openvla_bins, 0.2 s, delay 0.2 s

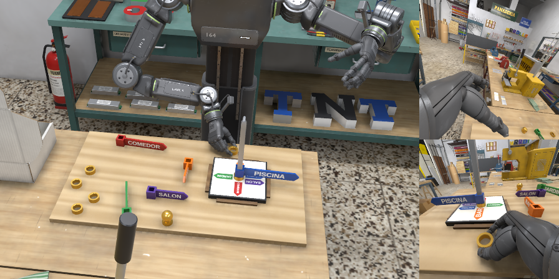R 77 34 1724, 63 73 27, -37 58 -72, 18, tips 12 17 105, 12 60 106, 5 36 62, -8 34 55, -18 33 50. L 326 -177 1260, -84 50 22, -18 -63 75, 81, tips 13 10 103, 18 -89 104, 3 -89 105, -11 -90 102, -24 -88 86. Base. Camera 1154, 3 -77 -64

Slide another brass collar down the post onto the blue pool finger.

130 109 103 128 128 128 7 129 125 129 128 131 129 128 128 127 128 128 128 129 128 128 128 128 128 128 128 128 255 128 128 128 128 128 128 128 128 128 128 128 128 128 128 128 128 128 128
